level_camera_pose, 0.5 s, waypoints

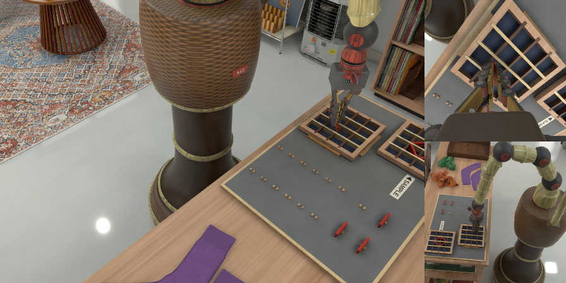R 370 774 862, 0 100 -1, 100 0 -1, 5. Base. Camera 843, 0 71 70, 100 0 0
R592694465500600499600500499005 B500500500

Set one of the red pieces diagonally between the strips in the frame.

R592695466501600499600499498000
